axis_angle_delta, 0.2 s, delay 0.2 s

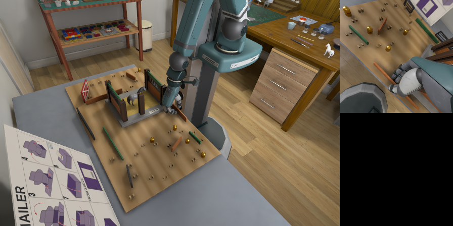R 142 -360 29, -1 47 -88, 6 -88 -47, 14, tips 15 32 124, 23 61 125, 6 62 125. Base. Camera 651 -785 653, -56 43 -70, 56 83 6

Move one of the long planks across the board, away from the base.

position: 0.0 -0.1 0.0; rotation: -0.96 0.23 -0.15 0.1; gripper: 0.5; thumb: 0.0 0.4 0.0; index: 0.0 -0.5 0.0; middle: 0.0 -0.5 0.0
